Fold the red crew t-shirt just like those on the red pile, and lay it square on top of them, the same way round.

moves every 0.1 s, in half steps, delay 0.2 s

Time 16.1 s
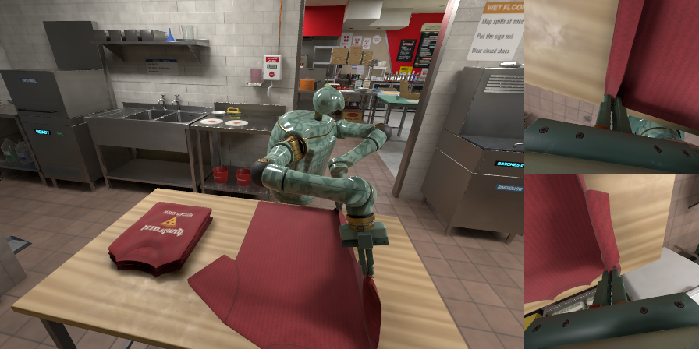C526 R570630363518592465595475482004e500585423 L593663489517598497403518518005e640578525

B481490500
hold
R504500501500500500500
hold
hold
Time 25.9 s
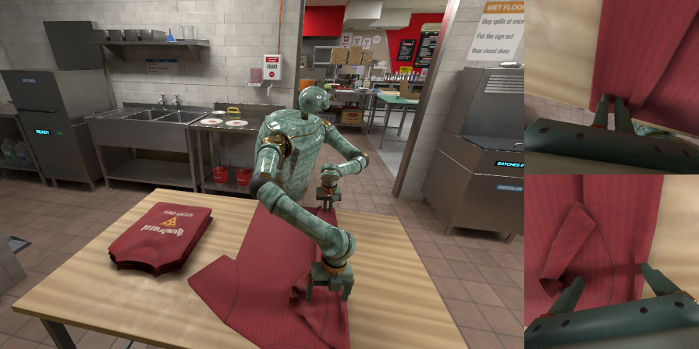C526 R551666370500600499600500502100e502597421 L581666487511599511402508519011e627618531

R466500521 L479500505504500508500
R461500522 L478500507504500508500
R457498524 L476500507504500508500
R455498527502502501500 L474500509504500508500
R451500532 L473500508504500508500
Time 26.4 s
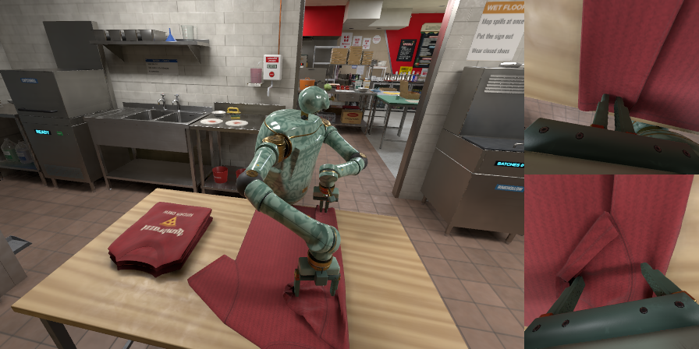C526 R542666375500600499600500502100e492596423 L576666489505599514402502519011e626619531

R448500537500504500500 L473502508505500506500
R443500541500504500500 L470500509504500505500
R442500543500506500500 L470500509504500505500
R445500542 L471500507504500508500e483512496
R450500538502504501500 L472500505504500508500e483514496
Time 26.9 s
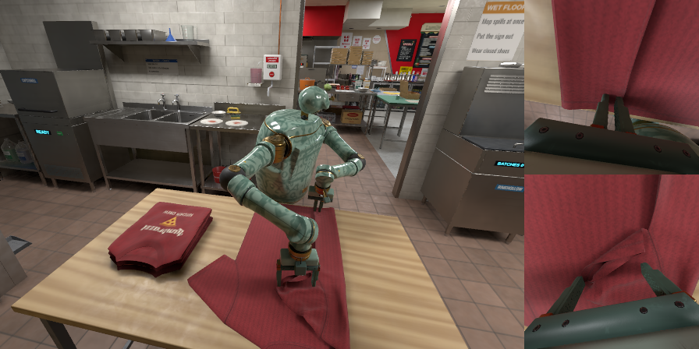C526 R528666384500600499600500499100e477595429 L569667491499598518402496519011e623620530

R454500536503506499500 L472500505505500506500
R459496528 L477496506504500505500
R464490521500504500500 L478492504502500504500
R472478517500504500500 L481480504499500504500
R475470515500506500500 L483468500501500503500
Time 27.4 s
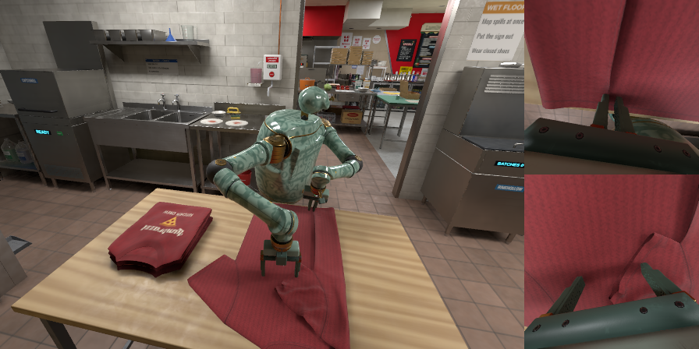C526 R516666393500600500600500495100e464593438 L562666492494597523402489518011e619621528

R479462513 L487460498501500503500
R483460510500504500500 L487460498501500503500
R487464508502504501500 L488464499501500503500
R489470505 L491470499e495484494
R493482503e494506505 L496482499
